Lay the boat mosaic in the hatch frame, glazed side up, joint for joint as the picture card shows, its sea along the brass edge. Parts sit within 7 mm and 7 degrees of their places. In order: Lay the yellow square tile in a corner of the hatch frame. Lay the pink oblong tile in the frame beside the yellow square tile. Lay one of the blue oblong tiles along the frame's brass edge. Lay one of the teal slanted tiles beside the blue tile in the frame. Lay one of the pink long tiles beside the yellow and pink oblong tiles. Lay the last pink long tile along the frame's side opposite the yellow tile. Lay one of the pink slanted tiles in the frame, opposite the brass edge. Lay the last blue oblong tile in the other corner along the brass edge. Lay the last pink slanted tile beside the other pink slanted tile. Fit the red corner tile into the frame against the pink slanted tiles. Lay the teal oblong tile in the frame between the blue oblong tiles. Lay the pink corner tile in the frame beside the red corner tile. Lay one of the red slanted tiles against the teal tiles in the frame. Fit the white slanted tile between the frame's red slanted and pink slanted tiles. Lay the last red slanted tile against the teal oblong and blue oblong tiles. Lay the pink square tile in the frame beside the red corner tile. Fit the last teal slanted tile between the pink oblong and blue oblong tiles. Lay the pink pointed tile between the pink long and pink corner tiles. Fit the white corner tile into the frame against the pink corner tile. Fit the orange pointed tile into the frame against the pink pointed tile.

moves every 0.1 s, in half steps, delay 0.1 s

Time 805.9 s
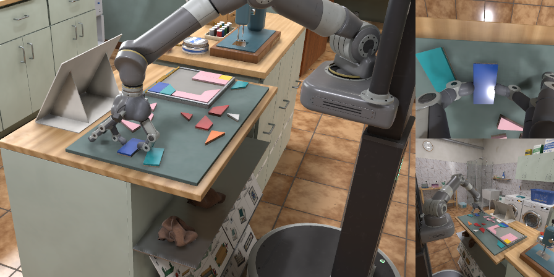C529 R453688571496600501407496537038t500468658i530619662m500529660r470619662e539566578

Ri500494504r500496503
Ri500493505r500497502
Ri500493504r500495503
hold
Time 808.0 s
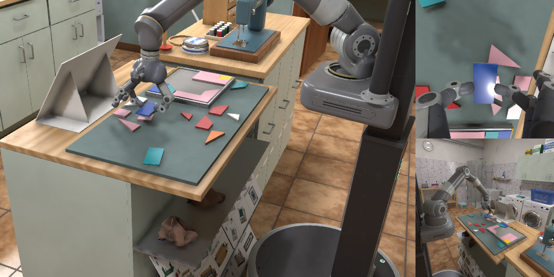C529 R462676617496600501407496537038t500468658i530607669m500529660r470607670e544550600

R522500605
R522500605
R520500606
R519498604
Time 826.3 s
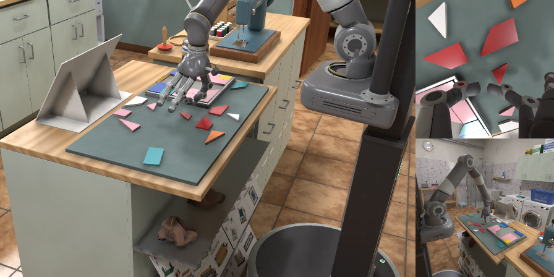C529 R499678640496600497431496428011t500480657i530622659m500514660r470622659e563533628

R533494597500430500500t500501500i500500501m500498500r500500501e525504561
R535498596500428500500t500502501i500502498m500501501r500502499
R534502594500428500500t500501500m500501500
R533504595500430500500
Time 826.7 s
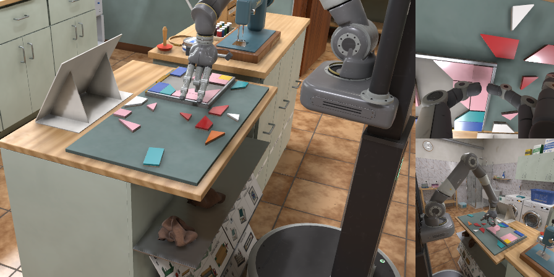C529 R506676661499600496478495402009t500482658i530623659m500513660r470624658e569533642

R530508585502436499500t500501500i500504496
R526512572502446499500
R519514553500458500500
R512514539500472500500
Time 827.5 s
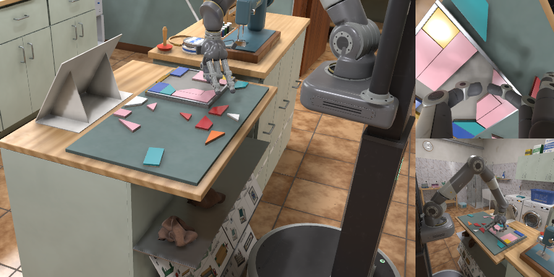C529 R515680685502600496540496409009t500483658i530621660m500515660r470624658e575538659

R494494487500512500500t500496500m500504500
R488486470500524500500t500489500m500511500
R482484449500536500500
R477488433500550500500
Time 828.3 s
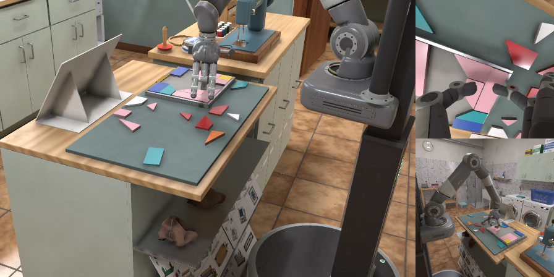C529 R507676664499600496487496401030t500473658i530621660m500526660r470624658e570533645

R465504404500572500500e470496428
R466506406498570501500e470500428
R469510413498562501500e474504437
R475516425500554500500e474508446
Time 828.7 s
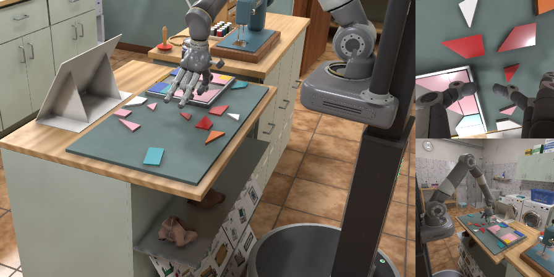C529 R499677643497600497437496423030t500472658i530621660m500526660r470624658e564533629

R480518445500542500500
R484518463500528500500
R493512481500514500500
hold
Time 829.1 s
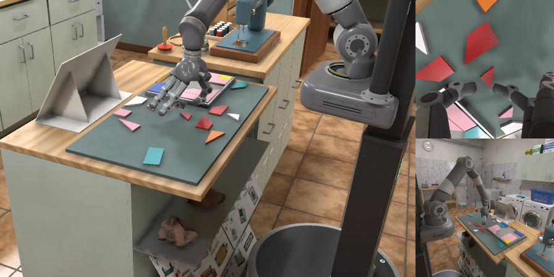C529 R494681630497600498415496448030t500472658i530621660m500526660r470624658e558535619

hold
hold
R501520502
R501538502
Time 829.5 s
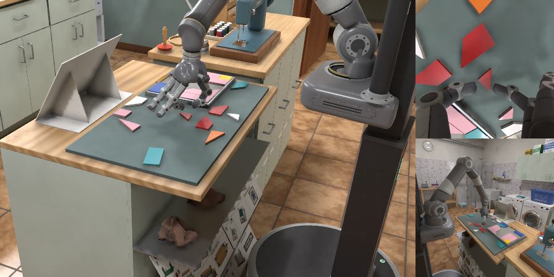C529 R494681629497600498414496449030t500472658i530621660m500526660r470624658e558535619

R501534502
R500518500
R502508499
hold
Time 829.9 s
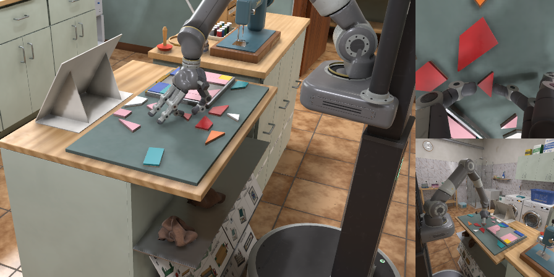C529 R494688629497600498414496449030t500472658i530621660m500526660r470624658e554539620

hold
hold
Rt500506500i500503497m500496500
Rt500507500m500489500
hold
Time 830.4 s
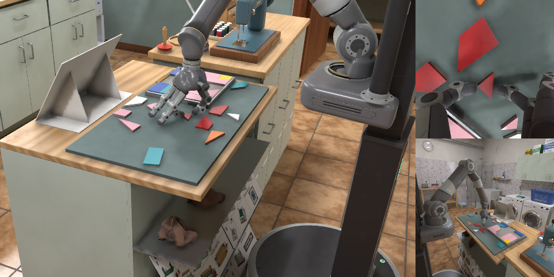C529 R494688629497600498414496449029t500473658i530621660m500525660r470624658e554539620

Rt500500499m500499499
Rt500501498i500502498m500498497r500499501
Ri500500499r500497502
Ri500499500m500498499r500496503
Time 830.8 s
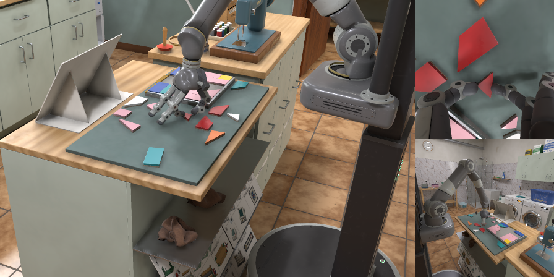C529 R494688629496600498414496449025t500475658i530620661m500522660r470623658e554539620

R500498500r500497503
R500496500i500502498r500494505
hold
R500496500t500502500i500504497r500497502
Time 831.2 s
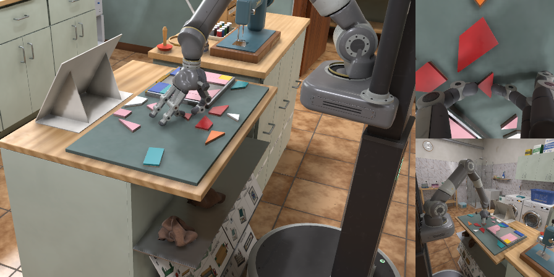C529 R494688629497600498414496449025t500475658i530614666m500523660r470619662e554539620

R500496500
R502492504r500499500
R505476515500490500500m500497499r500498501
R510460531500476500500
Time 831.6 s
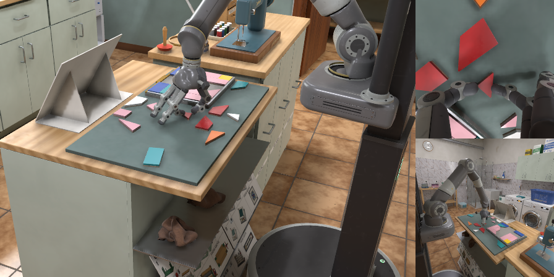C529 R494687629497600498414496449025t500475658i530617664m500523660r470615665e555538620

R520456550498462501500
R526464567500452500500
R529476584500440500500
R533486593499432498500
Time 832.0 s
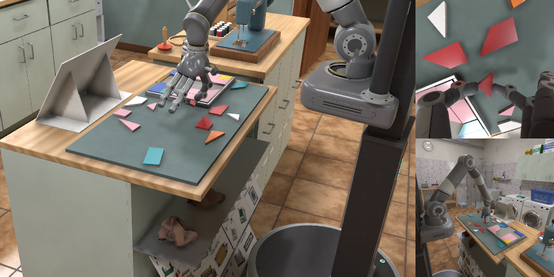C529 R498678640496600497431496428024t500475658i530617663m500523660r470613666e563533628

R535492596499430498500
R535498596500428500500
R533502595500428500500
R533506595500430500500e521514557
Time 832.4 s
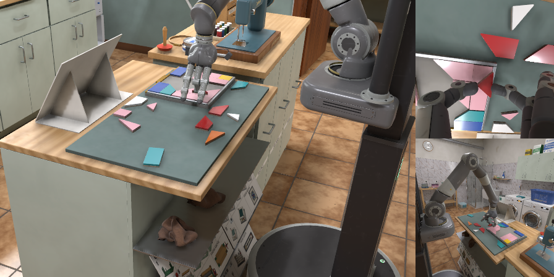C529 R506676661499600496479495402024t500475658i530617663m500523660r470613666e569533643

R532510585500438500500
R527512574502446499500
R520514555502458499500
R513514536500472500500
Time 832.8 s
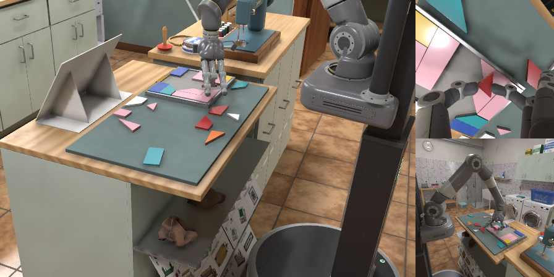C529 R513678680501600496527495404024t500475658i530617663m500523660r470613666e574537655

R507508519500486500500
hold
R500498500
hold
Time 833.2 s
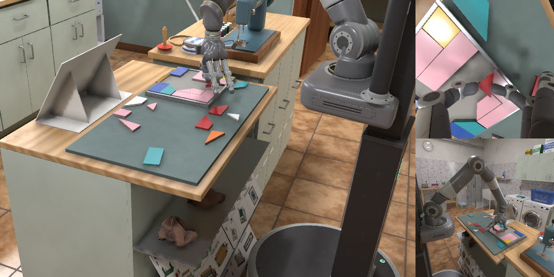C529 R515680685502600495540495409024t500475658i530617663m500523660r470613666e575539659

R500500500501502502500
R502506499499502507500
R502510499499502512500
R502512499498500510500
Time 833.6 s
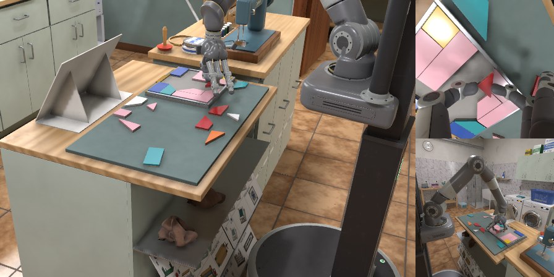C529 R515680685499600496539496408024t500475658i530617663m500523660r470613666e576538660

R500512500
R500514500
R500512500
R500506496
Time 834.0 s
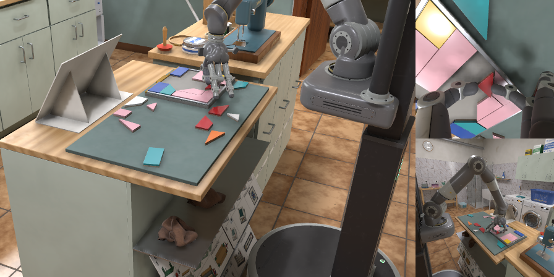C529 R515683685495600495540497408024t500475658i530617663m500523660r470613666e577539662

R501502493
hold
hold
hold
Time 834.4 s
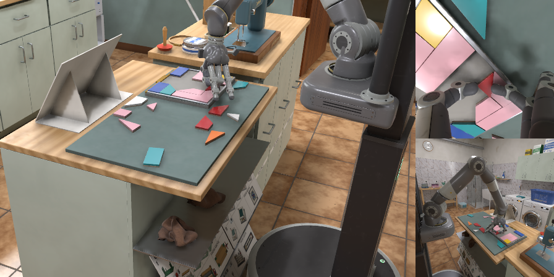C529 R515684684495600495540497408024t500475658i530617663m500523660r470613666e576539662

Rt500501499m500499499
Rt500501500m500499500
Rt500498500m500502500
Rt500497500m500503500
Rt500495500m500505500
Rt500492500i500502498m500508500r500503498
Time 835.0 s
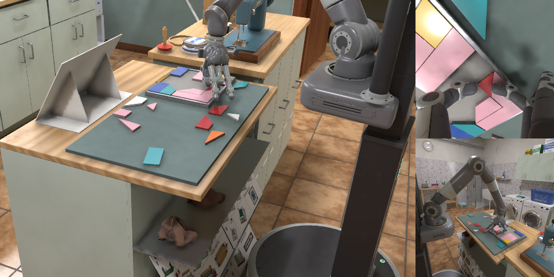C529 R515684684495600495540497408028t500473658i530617663m500524660r470613666e576539662

Rt500493500i500505496m500507500r500507495
Ri500505495r500509493
Ri500505496r500507494
Ri500505496r500505496
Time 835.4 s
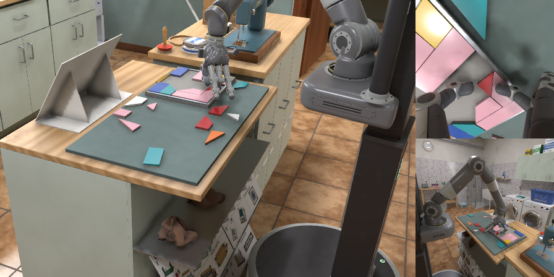C529 R515684684495600495540497408042t500467658i530619662m500531660r470620660e576539662

hold
R500496500i500504496r500502499
R497488490500504500500
R493476477500512500500
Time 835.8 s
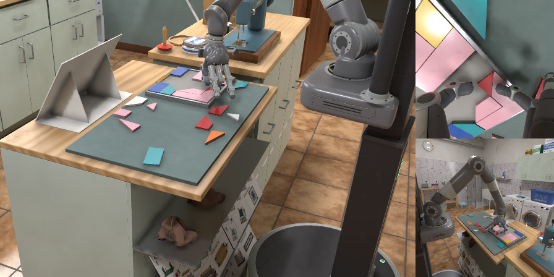C529 R515683684495600495539497408043t500466658i530623658m500532660r470625657e576539662

R486470458499520498500
R479470439499528498500
R473478420501536497500r500502498
R469486408501542497500
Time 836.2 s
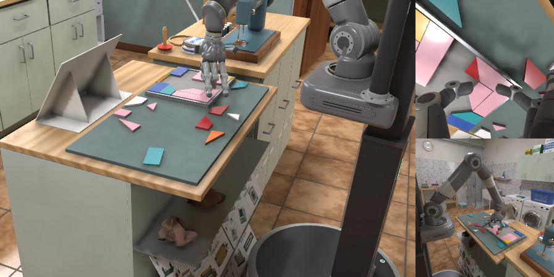C529 R511677673495600495522497402043t500466658i530624657m500532660r470623659e576535654

R465494399499546498500
R465498399499548498500
R465498399499548498500
R467498398500546500500
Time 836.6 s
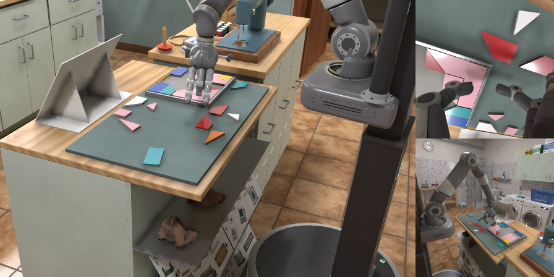C529 R503676651495600497486497401043t500466658i530624657m500532660r470623659e570532640

R467500398500546500500
R465500399499546498500
R465500399497546499500e474506428
R465500399497546499500e478508426
